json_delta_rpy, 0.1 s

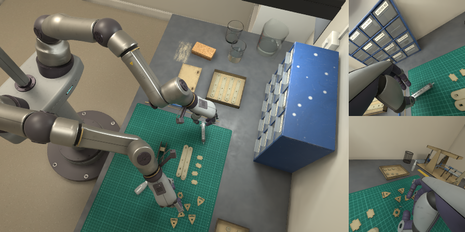R 793 -106 59, 23 20 -95, 70 -72 2, 11, tips 17 28 113, 25 75 114, 6 36 98, -11 30 88. L 756 199 80, -1 0 -100, -89 -45 1, 26, tips 16 -30 137, 24 -72 137, 5 -73 138, -11 -31 88. Camera 843 -230 1010, -20 39 -90, 88 47 1

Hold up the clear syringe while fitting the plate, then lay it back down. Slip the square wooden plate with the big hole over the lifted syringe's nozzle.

{"right": {"position": {"x": 0.2, "y": 0.2, "z": -1.1}, "grip": 0.11}, "left": {"position": {"x": 0.6, "y": -0.8, "z": -1.7}, "rotation": {"roll": 0.0, "pitch": 0.1, "yaw": 0.2}, "grip": 0.25}}
